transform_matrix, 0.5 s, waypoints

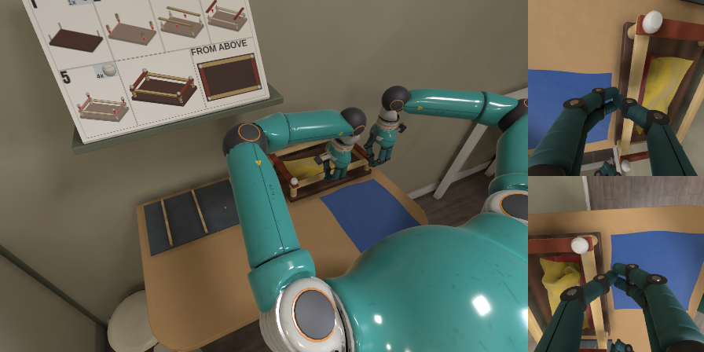R 485 -258 117, 3 -1 -100, -100 -5 -3, 0, tips 0 -6 144, 12 3 146, -12 3 146. L 482 -84 118, 20 0 -98, 98 6 20, 0, tips 0 4 145, 12 -5 146, -12 -5 146. Base. Camera -29 322 719, 68 -24 -69, -36 -93 -3
right matrix: 0.054 -0.998 0.030 0.485 -0.999 -0.054 -0.008 -0.258 0.010 -0.029 -1.000 0.117; gripper: 0.000; thumb: 0.000 -0.006 0.144; index: 0.012 0.003 0.146; middle: -0.012 0.003 0.146
left matrix: -0.055 0.978 0.203 0.482 0.998 0.057 -0.001 -0.084 -0.012 0.202 -0.979 0.118; gripper: 0.000; thumb: 0.000 0.004 0.145; index: 0.012 -0.005 0.146; middle: -0.012 -0.005 0.146
base: 0.000 0.000 0.000

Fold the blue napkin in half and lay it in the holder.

right matrix: 0.036 -0.999 0.003 0.439 -0.999 -0.036 -0.008 -0.268 0.008 -0.003 -1.000 0.098; gripper: 0.034; thumb: 0.000 -0.026 0.145; index: 0.012 0.025 0.147; middle: -0.012 0.025 0.147
left matrix: -0.036 0.995 0.097 0.433 0.999 0.036 -0.007 -0.096 -0.010 0.097 -0.995 0.100; gripper: 0.034; thumb: 0.000 0.025 0.146; index: 0.012 -0.025 0.147; middle: -0.012 -0.025 0.147
